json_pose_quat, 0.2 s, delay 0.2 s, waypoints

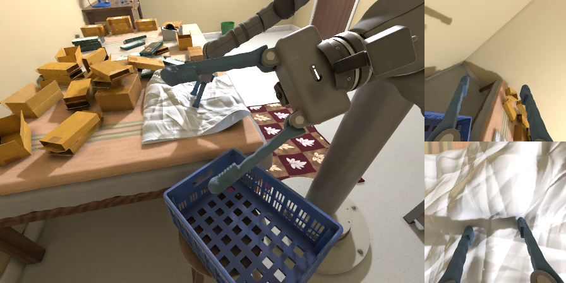R 661 -292 598, 41 11 -90, 26 -97 0, 107. L 497 425 983, 90 31 -30, 44 -60 67, 124. Camera 450 609 1134, 11 -73 -67, -99 -11 -4
{"right": {"position": [0.661, -0.292, 0.598], "rotation": [0.029, -0.967, -0.129, -0.217], "gripper": 0.107}, "left": {"position": [0.497, 0.425, 0.983], "rotation": [0.131, 0.685, 0.428, 0.575], "gripper": 0.124}}

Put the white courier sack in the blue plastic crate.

{"right": {"position": [0.659, -0.292, 0.591], "rotation": [0.032, -0.968, -0.126, -0.213], "gripper": 0.098}, "left": {"position": [0.497, 0.424, 0.983], "rotation": [0.131, 0.686, 0.426, 0.575]}}
